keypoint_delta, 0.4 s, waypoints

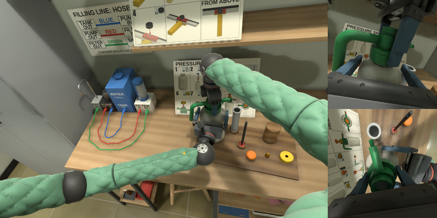R 89 622 549, -1 100 0, 2 0 -100, 72. L 89 659 546, 32 0 95, 95 -1 -32, 110. Base. Camera 842, -14 73 67, 98 19 0

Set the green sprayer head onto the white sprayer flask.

R501499500499500490498499510 L500500500481500507519500494 B500500500
